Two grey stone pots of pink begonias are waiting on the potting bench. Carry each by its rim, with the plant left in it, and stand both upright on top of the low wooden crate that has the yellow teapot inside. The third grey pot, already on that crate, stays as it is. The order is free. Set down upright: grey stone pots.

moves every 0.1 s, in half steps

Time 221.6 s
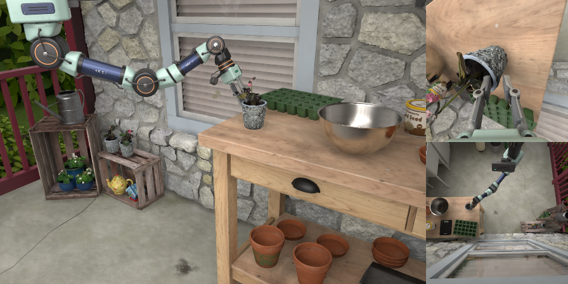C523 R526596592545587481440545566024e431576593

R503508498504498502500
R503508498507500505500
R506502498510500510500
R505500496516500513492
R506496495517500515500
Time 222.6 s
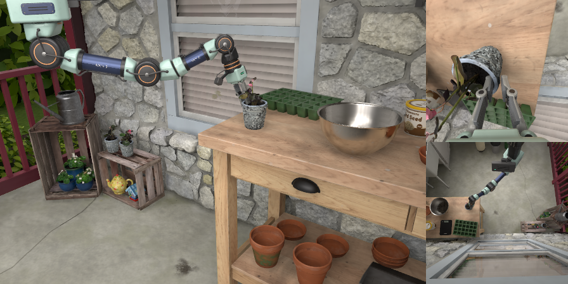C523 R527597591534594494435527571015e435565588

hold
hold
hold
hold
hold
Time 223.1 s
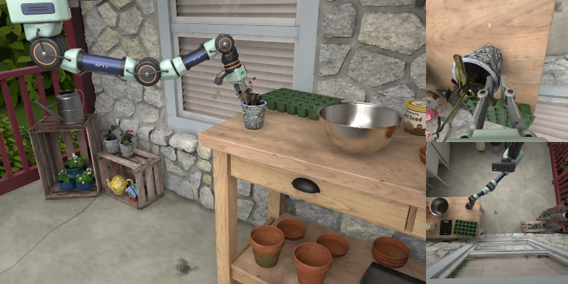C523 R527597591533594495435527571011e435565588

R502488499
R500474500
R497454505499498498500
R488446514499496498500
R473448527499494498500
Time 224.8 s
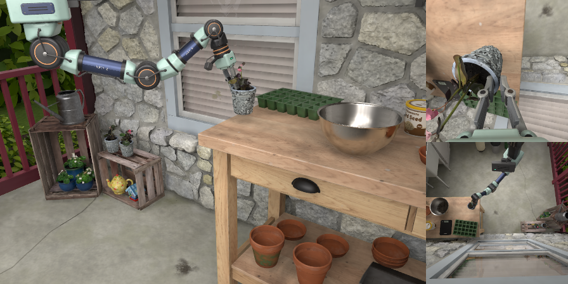C523 R517584599533594497430526567011e433569592

R503494500
R503494500
hold
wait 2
B500502501
B498508504
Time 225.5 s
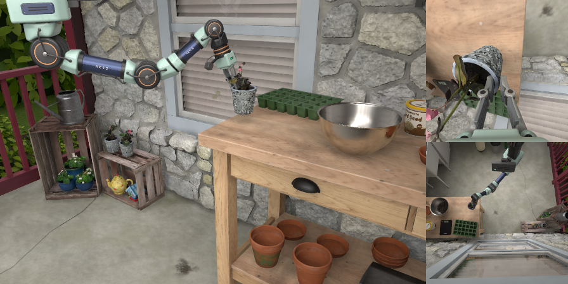C523 R518584599533594497430526567011e433569592

B497517508
B495526512
R500496503498500497500 B494534515
B492542519
B490548522
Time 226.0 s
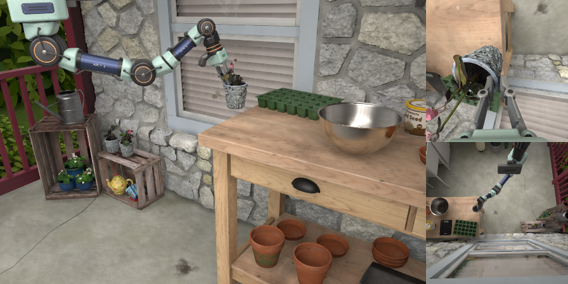C523 R509584621534594499427527563011e425569610

B489555526
B488560528
R501496502 B487564530
B486566531
B486568532
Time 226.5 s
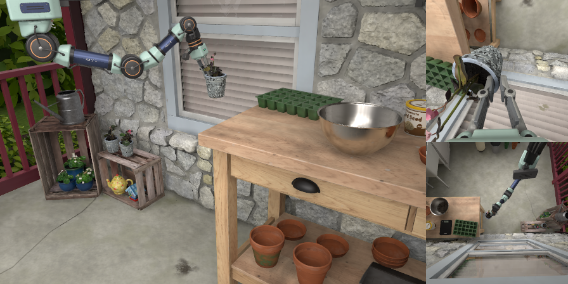C523 R487584666534594502421527555011e405569646

B486570532
B486569532
B486567531
B487563530
R503494498499500498500 B488560528
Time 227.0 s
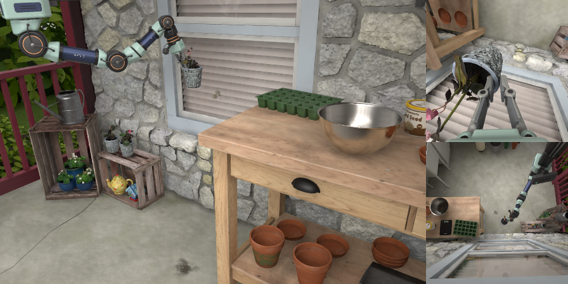C523 R457584714533594506415527545011e377569684

B489554525
B490548523
B492541520
R502496499 B493534516
B495527512
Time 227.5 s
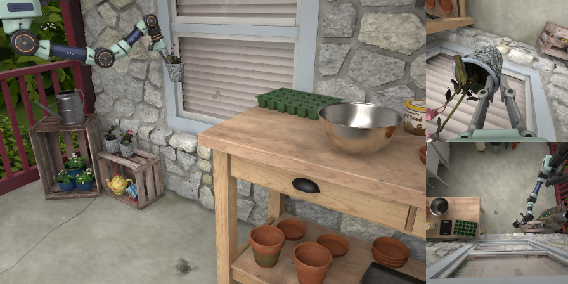C523 R432584744532594509411527538011e356569708

B497518508
B499509504
hold
hold
hold
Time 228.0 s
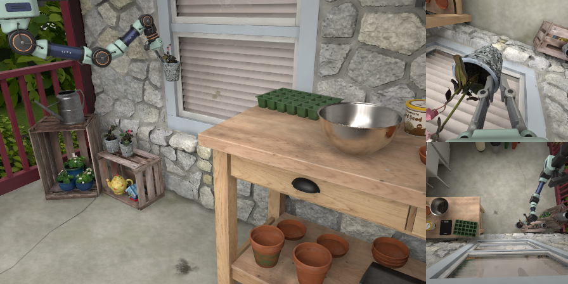C523 R428584750532594509411527537011e352569713

hold
hold
R500500500
R500510500e501514502
R500524500e501526502
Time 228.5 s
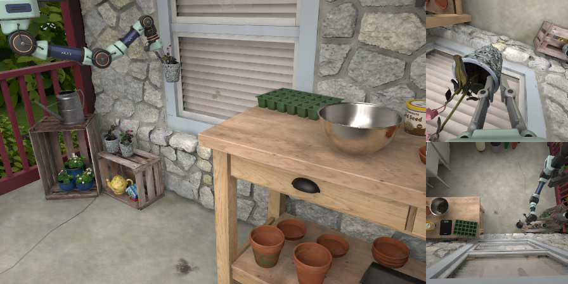C523 R428587750532594509411527536011e352570713

R500536500e500536500
R501538502e500538500
R501532502e501536502
R503534500e500538500
R502530499e501536502
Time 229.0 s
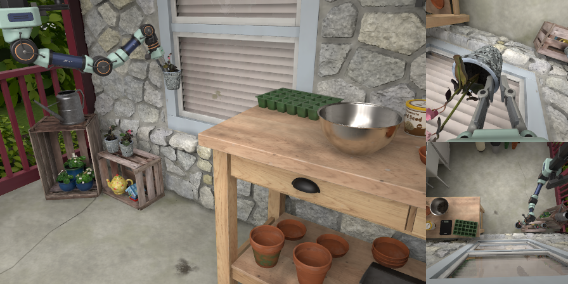C523 R428596750532594509411527536011e351580713

R500532500e503538500
R500534500e503540500
R500534500e500538500
R500528500e503534500
R501532502e501536502
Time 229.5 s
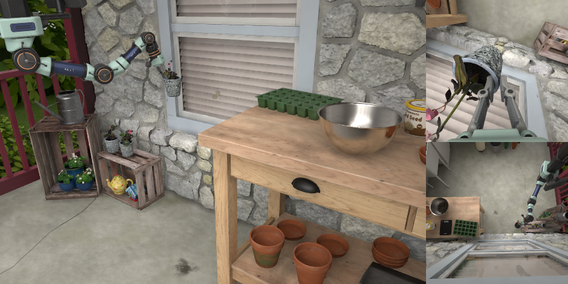C523 R427607750532594509411527537011e351590713

R501532502e501534502
R500528500e503532500
R502528499e501534502
R502530499e501534502
R501526502e501530502
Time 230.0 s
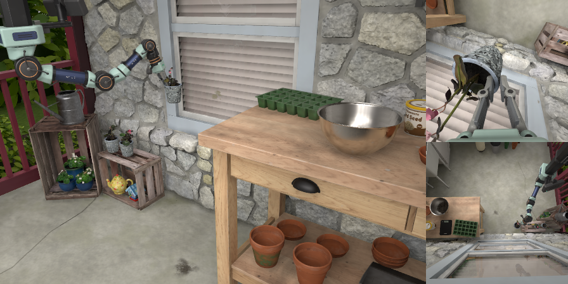C523 R428617750532594509411527537011e351600712

R501520502e502526503
Re504518502
hold
hold
hold
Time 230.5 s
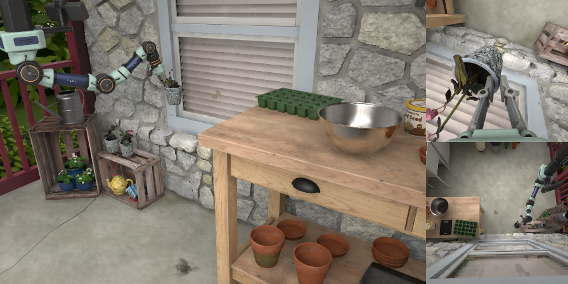C523 R428619750532594509411527537011e352603713

hold
R489512506499496498500
R479526512499492498500
R465544520499488498500
R457552527499484498500
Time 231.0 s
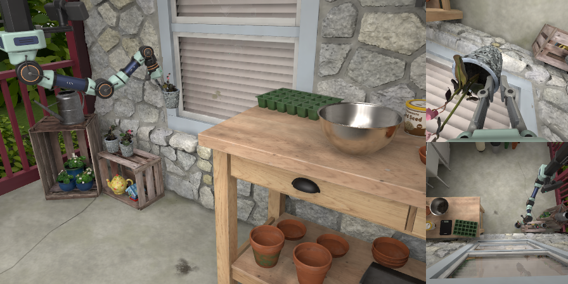C523 R423625752532594511409527532011e349610713

R448564531499480498500
R442572533500478500500
R439576533500478500500
R441578535499478498500
R439576536499478498500
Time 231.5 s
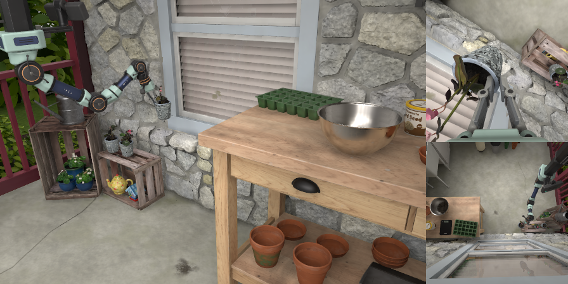C523 R406647762529594517404527511011e337629713

R439574536500478500500
R438576534500478500500
R439574533499478498500
R441576535500476497500
R439576536502476499500
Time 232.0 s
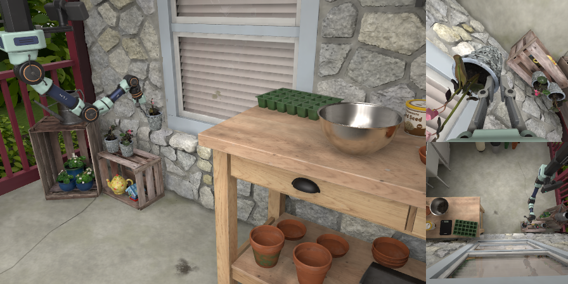C523 R391666770525594523404527492011e323642711

R438576534500478500500
R439574533499478498500
R439576536499478498500
R438574534502478499500
R439576536502478499500
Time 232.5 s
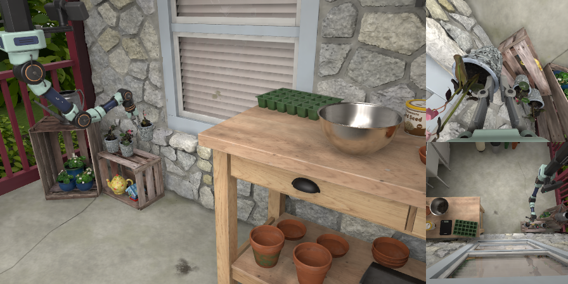C523 R374688779519594527408526471011e312650709

R441574532500478497500
R444572532500478497500
R445574531500478500500
R450572530500480500500
R456568525502482499500
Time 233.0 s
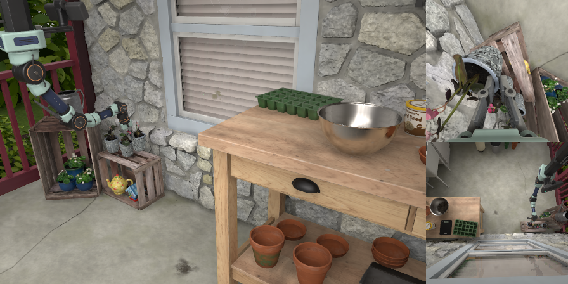C523 R357712788512595530416526452011e305653709

R463562522502482499500
R470558517500484497500
R477554516500486497500
R483550511502488499500
R493544508502490499500
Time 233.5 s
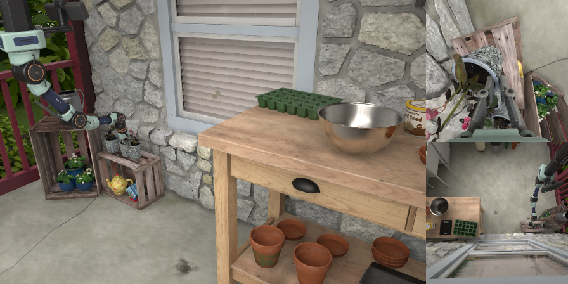C523 R349727791508595532424526441011e304652712

R498538504500492497500
R500532503500492497500
R501524502502494499500
R504518502502496499500
R504512502502496499500
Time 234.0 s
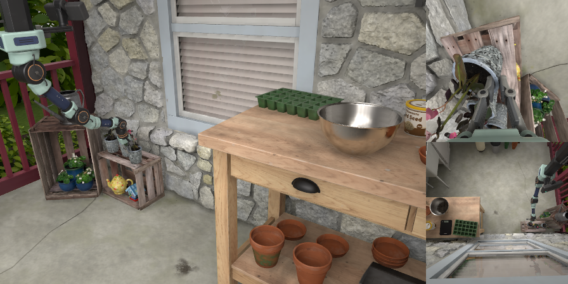C523 R349736792506595532428526436011e307648716

hold
hold
hold
R500496500499500498500
hold
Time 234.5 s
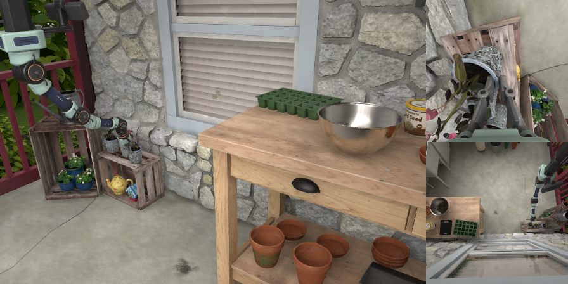C523 R349737792506595532428526435011e308648716

hold
R501498502
R501500502503500500510
R501500502503500500506
hold
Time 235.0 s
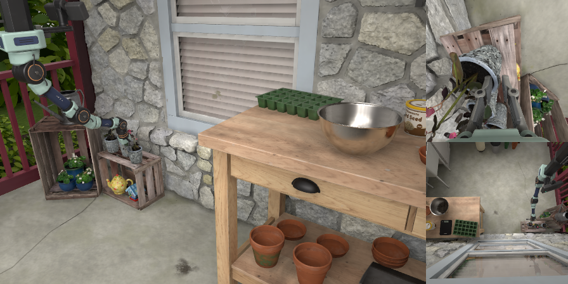C523 R349736792505594533428526435018e308647716

R500502500
R500502500500500500507
R498502497505500493500
R495504494513500484500
R491500489518500481500
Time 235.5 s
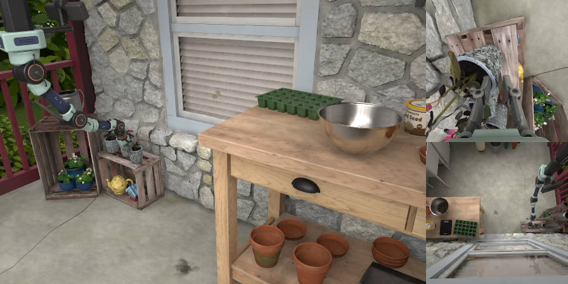C523 R349737791512592538431535437024e304651712

R493490488518500481500
R492478486514500486500
R488468482
R483458473
R479448468
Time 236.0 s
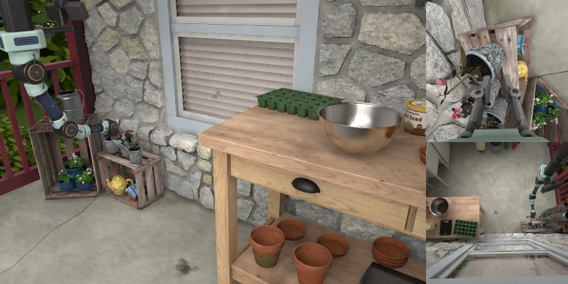C523 R345728786519587546434546441024e295660698

R472442461
R468442459500500500534
R461438457
R448430454498500501540
R445434457498500501540
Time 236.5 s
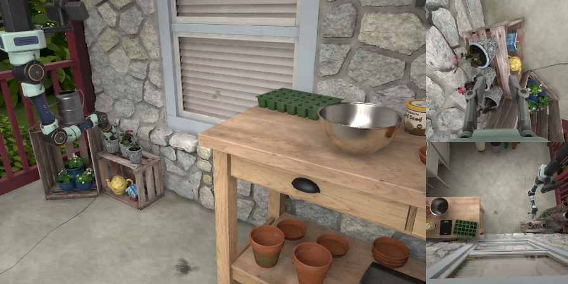C523 R334711774519587546434546441052e285665683

R450442463500500500540
R458456470500500500537
R468468477498500501500
R483480488
R495492497
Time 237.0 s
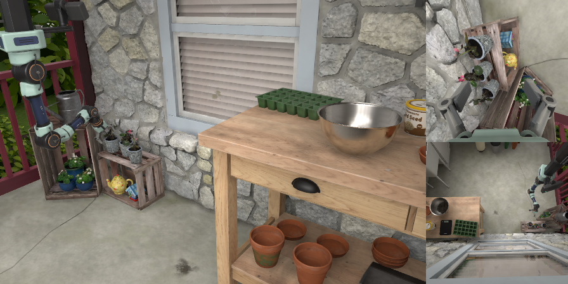C523 R326701767520587546434546441096e279666675

hold
hold
hold
hold
hold
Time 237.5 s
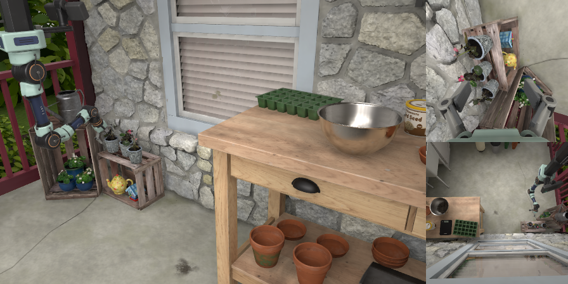C523 R326701767519587545434546441096e279666675

hold
hold
hold
hold
hold
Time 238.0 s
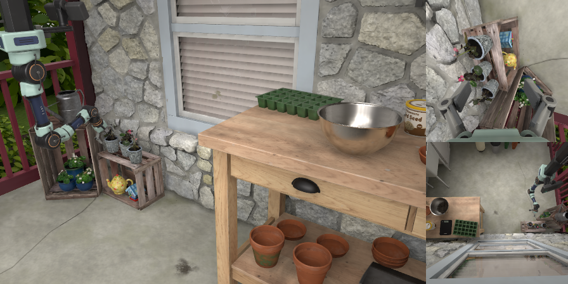C523 R326701767519587545434546441096e279666675

hold
hold
hold
hold
hold
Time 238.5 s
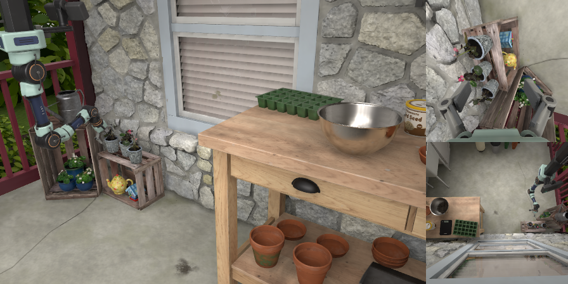C523 R326701767519587545434546441096e279666675

done
